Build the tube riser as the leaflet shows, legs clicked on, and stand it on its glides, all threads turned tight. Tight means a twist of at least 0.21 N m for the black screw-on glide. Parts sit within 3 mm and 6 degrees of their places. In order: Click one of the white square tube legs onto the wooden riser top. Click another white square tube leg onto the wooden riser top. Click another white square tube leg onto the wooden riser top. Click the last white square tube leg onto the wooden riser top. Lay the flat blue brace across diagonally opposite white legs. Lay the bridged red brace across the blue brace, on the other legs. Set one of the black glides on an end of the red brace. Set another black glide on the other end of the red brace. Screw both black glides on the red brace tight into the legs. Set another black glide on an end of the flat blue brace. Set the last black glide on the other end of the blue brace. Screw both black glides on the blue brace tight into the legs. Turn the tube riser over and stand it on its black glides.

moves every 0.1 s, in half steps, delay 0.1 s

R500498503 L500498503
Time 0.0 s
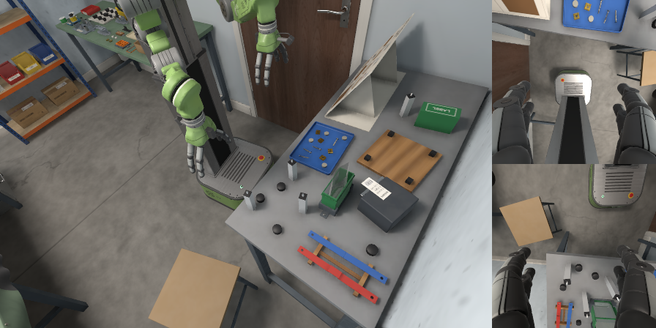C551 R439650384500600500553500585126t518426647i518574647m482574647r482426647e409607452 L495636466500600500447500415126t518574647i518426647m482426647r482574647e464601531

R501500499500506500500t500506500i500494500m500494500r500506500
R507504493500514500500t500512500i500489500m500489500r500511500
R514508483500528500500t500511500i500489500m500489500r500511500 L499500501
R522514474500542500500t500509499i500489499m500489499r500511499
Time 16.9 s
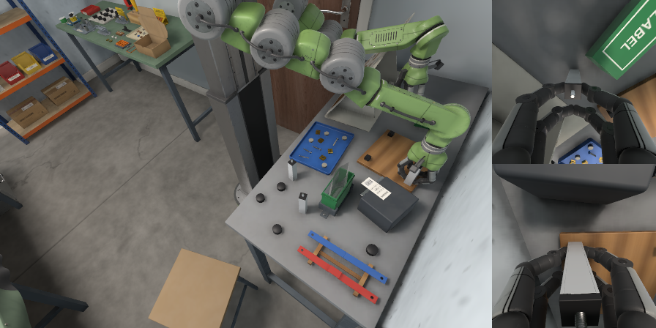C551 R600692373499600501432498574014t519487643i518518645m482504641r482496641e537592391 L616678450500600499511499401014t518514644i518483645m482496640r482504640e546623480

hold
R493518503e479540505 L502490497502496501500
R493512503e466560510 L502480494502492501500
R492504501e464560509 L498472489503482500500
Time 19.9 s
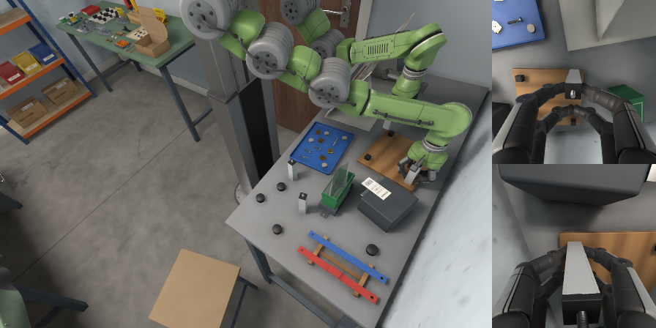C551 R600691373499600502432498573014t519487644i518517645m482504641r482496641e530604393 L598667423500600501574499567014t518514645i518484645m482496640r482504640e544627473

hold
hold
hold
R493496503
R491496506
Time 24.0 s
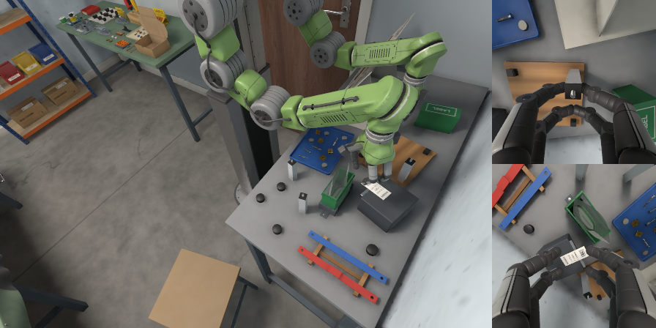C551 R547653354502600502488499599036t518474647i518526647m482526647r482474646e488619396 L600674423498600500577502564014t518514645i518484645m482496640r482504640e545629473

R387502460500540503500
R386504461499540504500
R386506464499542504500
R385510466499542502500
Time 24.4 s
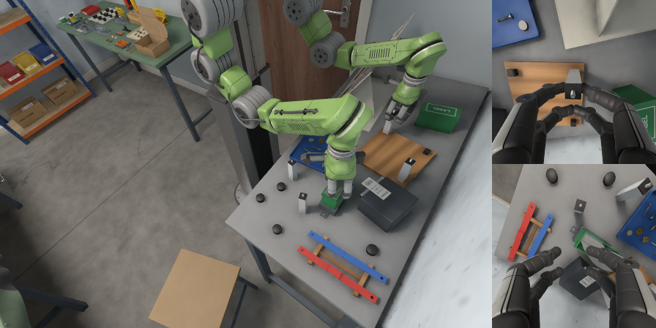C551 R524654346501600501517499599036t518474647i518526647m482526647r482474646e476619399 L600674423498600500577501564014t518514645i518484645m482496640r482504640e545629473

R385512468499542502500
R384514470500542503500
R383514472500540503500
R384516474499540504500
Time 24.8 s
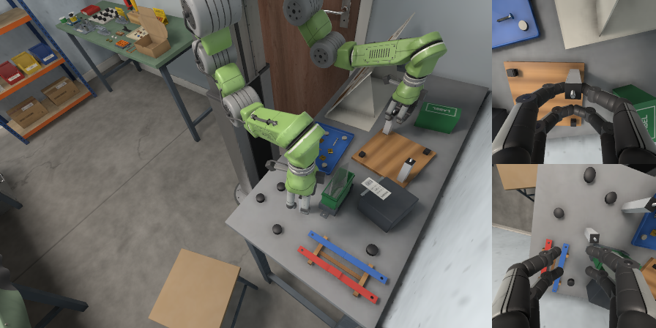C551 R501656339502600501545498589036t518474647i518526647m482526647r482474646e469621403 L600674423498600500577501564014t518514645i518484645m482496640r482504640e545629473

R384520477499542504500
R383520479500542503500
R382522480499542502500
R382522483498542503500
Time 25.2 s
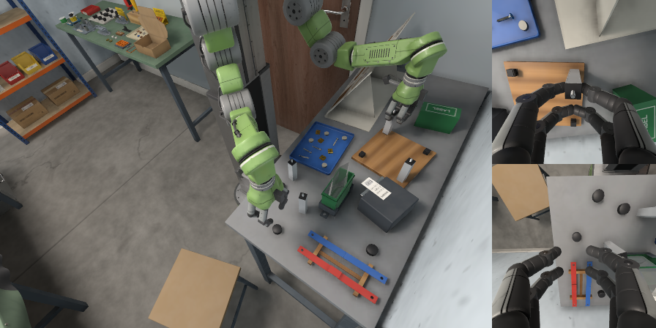C551 R478660334502600500568498573036t518474647i518526647m482526647r482474646e466624405 L600674423498600500577501564014t518514645i518484645m482496640r482504640e545629473

R384524487499540504500
R396522491500534503500
R411520494500528503500
R435514496500522503500
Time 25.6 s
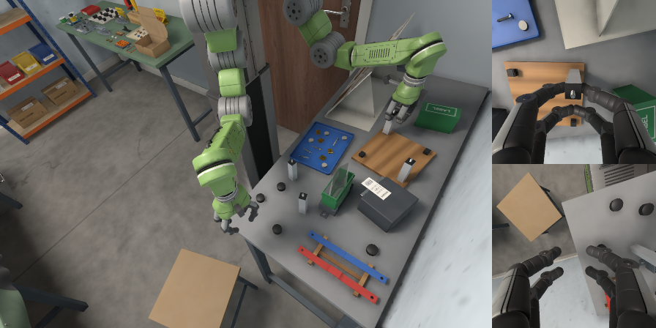C551 R459664332501600500583499556036t518474647i518526647m482526647r482474646e464627405 L600674423498600500577501564014t518514645i518484645m482496640r482504640e545629473

R457510499500514503500
R480506501499506502500
Lt500462475i500554451
R499498502
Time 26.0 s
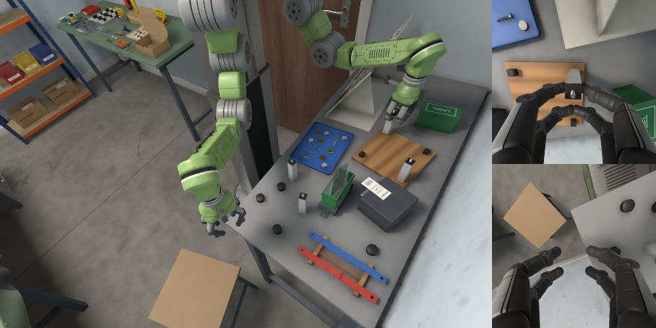C551 R451666331500600500588500548036t518474647i518526647m482526647r482474646e463628404 L600674423498600500577501564014t518514645i518484645m482496640r482504640e545629473

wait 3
R500500503 L500500503
hold
R500500503
hold
hold
L500504503
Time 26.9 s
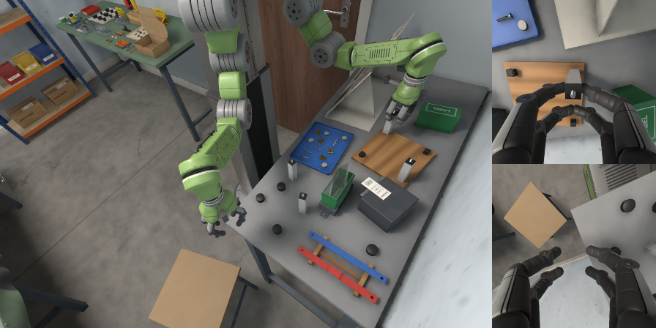C551 R452666332500600500587500549036t518474647i518526647m482526647r482474646e463628404 L600674423498600500577501564014t518514645i518484645m482496640r482504640e545629473

L500508503
L499516502
L499522502
L498530503500502500500
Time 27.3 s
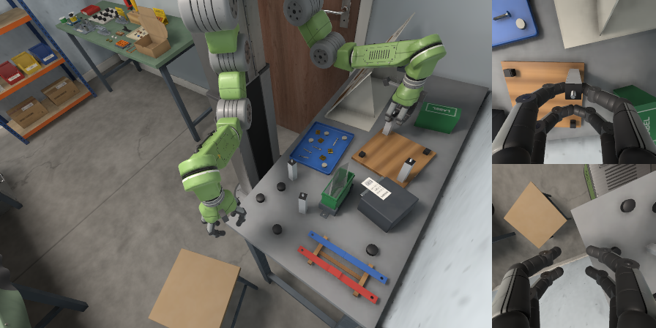C551 R452666332500600500587500548036t518474647i518526647m482526647r482474646e463628404 L600676423498600500577501564014t519514645i518484645m482496640r482504640e545629473

L497536505t500460472i500553456
L499538504
L499538504
L499530504
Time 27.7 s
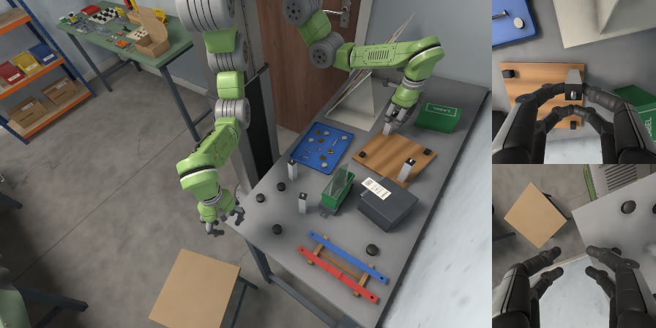C551 R451666332500600500587500549036t518474647i518526647m482526647r482474646e463628404 L600676423499600500577501563014t519514644i518484643m482496640r482504640e546630473

L499520504
L499508504
L499496504
L499490504
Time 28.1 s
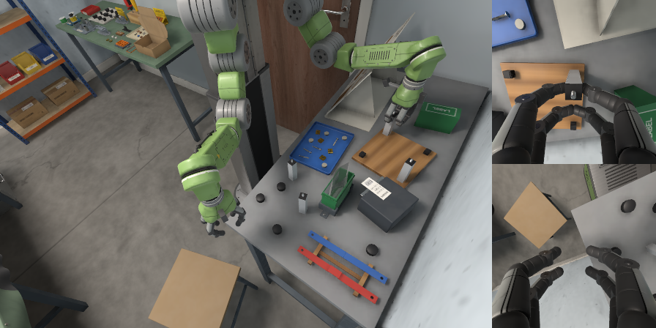C551 R452666332500600500587500548036t518474647i518526647m482526647r482474646e463628404 L600676423498600501578501563014t519514644i518484644m482496640r482504640e546629473

R500498503 L499486504
L498486503
L498490503
hold
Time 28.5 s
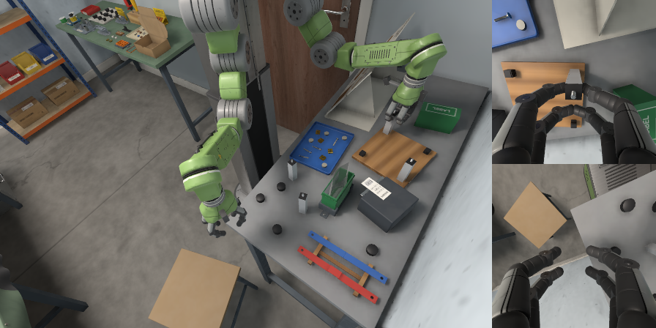C551 R452666332500600500587500548036t518474647i518526647m482526647r482474646e463628404 L600675423498600500578501563014t519515644i518484644m482496640r482504640e545629473

hold
hold
L499502502t500468481i500544471m500533476r500467476
L499504502t500488495i500518493m500513493r500487493
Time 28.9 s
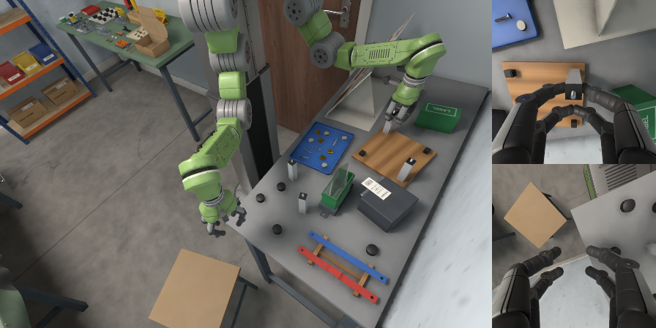C551 R452666332500600500587500549036t518474647i518526647m482526647r482474646e463628404 L600674423498600500578501563014t519515645i518484644m482496641r482504640e545629473

L499504502t500501500i500500501m500500501r500500501
L499504502t500501500i500499500m500499500r500501500
L499504502t500501499i500498499m500499499r500501499
L499504502t500501499i500498499m500499499r500501499
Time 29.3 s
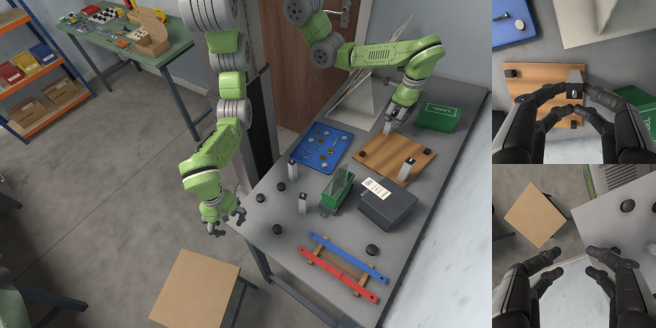C551 R452666332500600500587500549036t518474647i518526647m482526647r482474646e463628404 L600676423498600500578501563020t519518645i518482645m482493642r482507642e545630473

Lt500505500i500494500m500493501r500507501
L499500502t500508501i500492501m500487503r500514503
L499492502t500508501m500485504r500515504
L497482500t500504501i500497501m500488503r500512503
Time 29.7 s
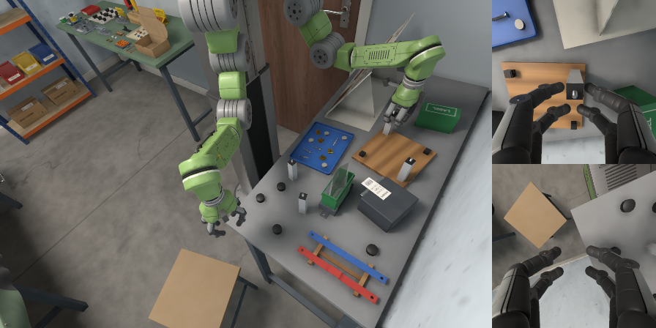C551 R452666332500600500587500549036t518474647i518526647m482526647r482474646e463628404 L600676423498600500578501563031t519524645i518476645m482485643r482515643e545630473

L492466497500504500500i500499501m500492502r500507502
L486454492500508500500r500504501
L469450481500518500500m500497501r500503501
L450452470500528500500
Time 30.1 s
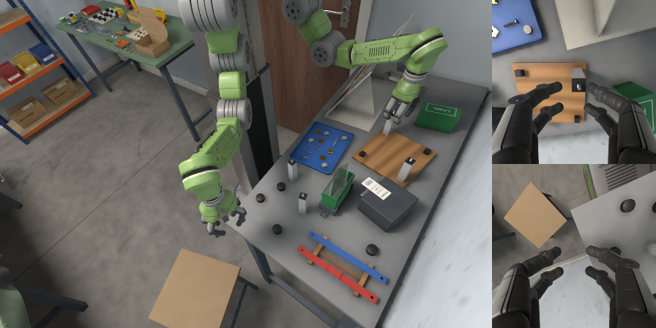C551 R452666332500600500587500548036t518474647i518526647m482526647r482474646e463628404 L598669422498600500580501560036t519526646i518474646m482475646r482525646e545628473

L427462458500536500500
L411472452500544500500
L400482452500548500500
L394488452499548502500
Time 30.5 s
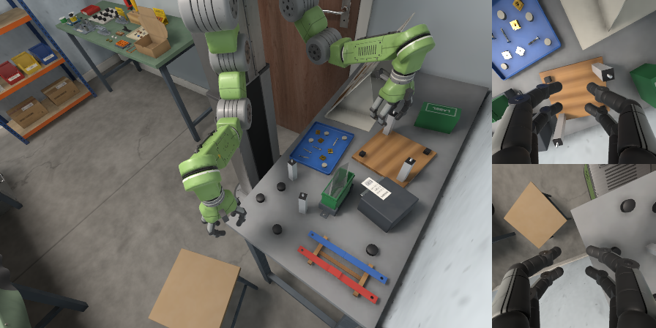C551 R452666332500600500587500548036t518474647i518526647m482526647r482474646e463628404 L583662413499600501593500536036t519526646i518474646m482474646r482526646e542624472

L392492456499548502500i500499500
L392494459499550502500
L390496462499550502500
L389496463499548502500
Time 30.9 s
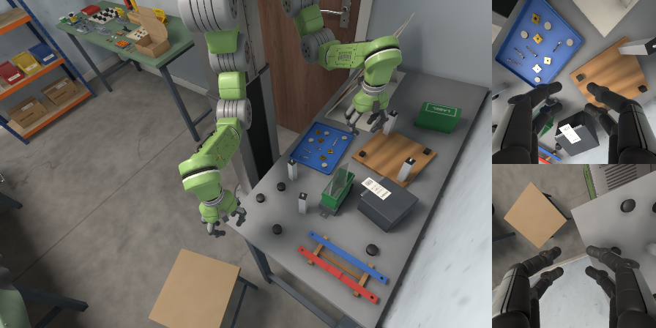C551 R452666332500600500587500549036t518474647i518526647m482526647r482474646e463628404 L561660403500600501600500502037t519526646i518474646m482474646r482526646e536623471

L389496466499548502500
L388496468499550502500
L387496470499550502500
L387498470499548502500
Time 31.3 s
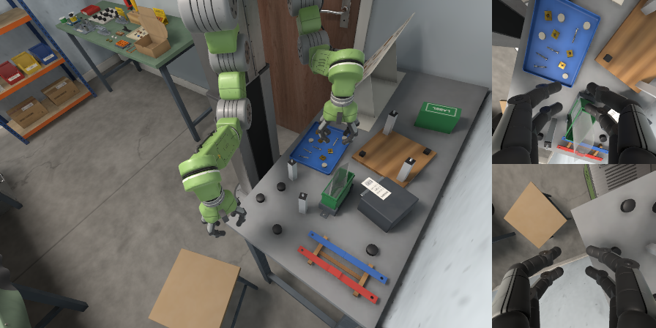C551 R452666332500600500587500549036t518474647i518526647m482526647r482474646e463628404 L535659395501600501593500463037t519526646i518474646m482474646r482526646e531622467

L387498470499548502500
L387498472499548502500
L394502474499546502500
L402506475499540502500
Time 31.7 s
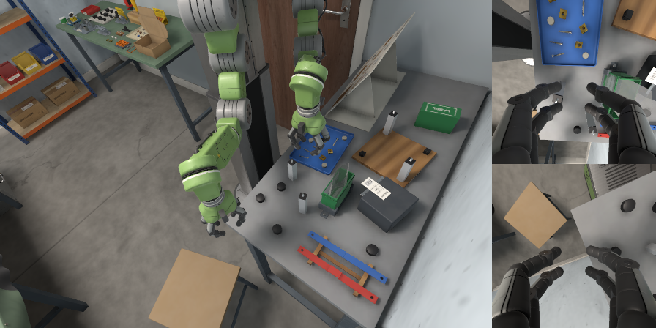C551 R452666331500600500587500549036t518474647i518526647m482526647r482474646e463628404 L512659389501600501575500434037t519526646i518474646m482474646r482526646e525620460

L422510479498532503500
L443514484498522503500
L469514493499512502500
L487512498499506502500
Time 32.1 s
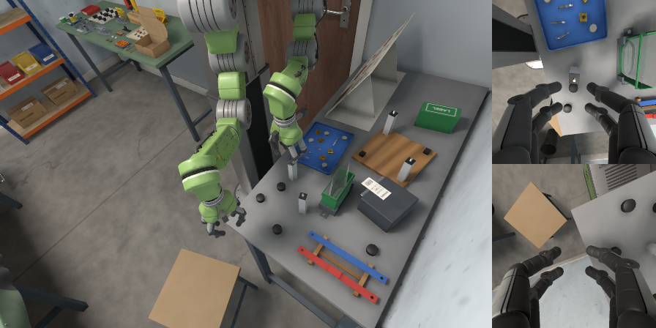C551 R452666331500600500587500548036t518474647i518526647m482526647r482474646e463628404 L499662385501600500563500423037t519526646i518474646m482474646r482526646e521621456

hold
L500502503
hold
hold
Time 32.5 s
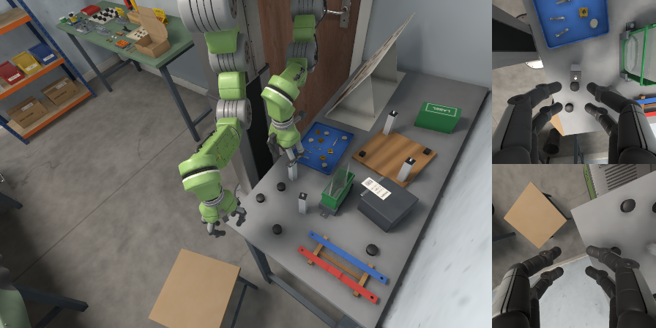C551 R452666332500600500587500549036t518474647i518526647m482526647r482474646e463628404 L499663385500600500562500422037t519526646i518474646m482474646r482526646e520621456

L502506501
L504514501500498500500
L506526502
L505536503
L503544502
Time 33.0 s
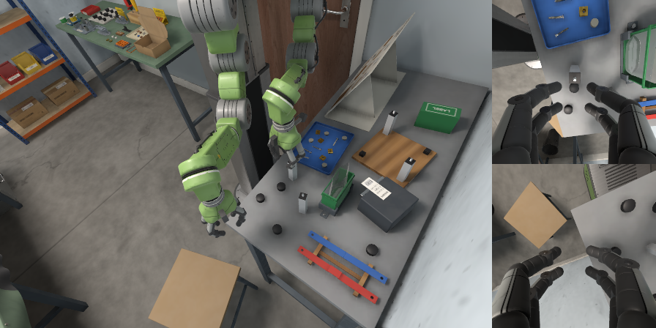C551 R452666332500600500587500548036t518474647i518526647m482526647r482474646e463628404 L499667385500600500563500422037t519526646i518474646m482474646r482526646e521623457

L503548502
L502542501
L500534503
L500520503
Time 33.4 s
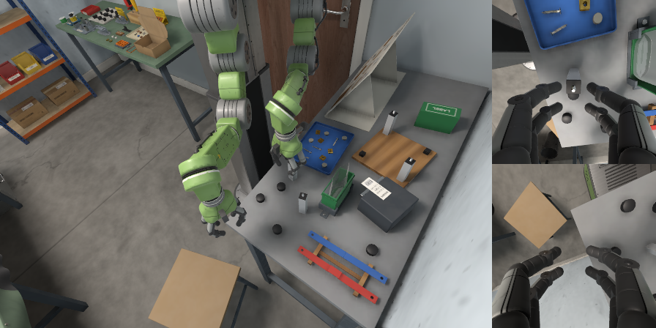C551 R452666332500600500587500549036t518474647i518526647m482526647r482474646e463628404 L500676384500600501563501422037t519526646i518474646m482474646r482526646e521626457

L499512504
hold
hold
hold
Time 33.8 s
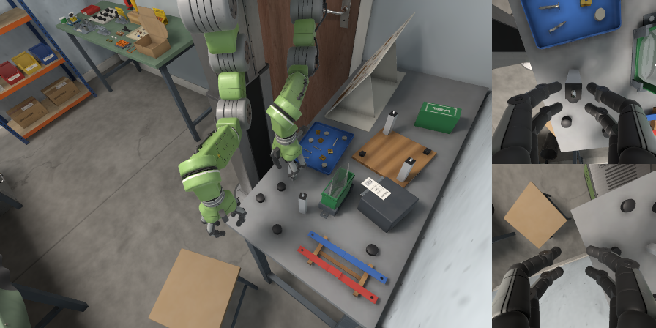C551 R452666332500600500587500548036t518474647i518526647m482526647r482474646e463628404 L500679385500600500563500422037t519526646i518474646m482474646r482526646e521627458

Lt500495500i500505500m500505500r500495500
L500496503t500490500i500510500m500511500r500489500
L500498503t500489500i500511500m500511500r500489500
Lt500489500i500511500m500511500r500489500
Lt500496499i500507498m500507498r500493498
